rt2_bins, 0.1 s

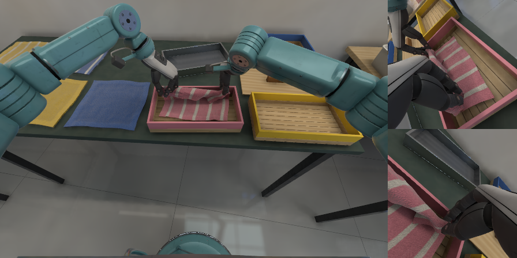R 636 -108 69, -7 -1 -100, 100 0 -7, 0, tips 15 39 125, 22 54 126, 5 44 123. L 604 101 87, 0 17 -98, -4 98 17, 0, tips 15 -39 125, 22 -52 126, 4 -54 124. Base. Head 0 55. Camera 184 0 468, 57 0 -82, 0 -100 0

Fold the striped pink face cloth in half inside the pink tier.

0 127 128 128 128 130 128 255 128 128 128 128 128 128 128 128 128 124 128 126 128 128 128 254 128 128 128 128 128 128 128 128 128 128 128 128 128 128
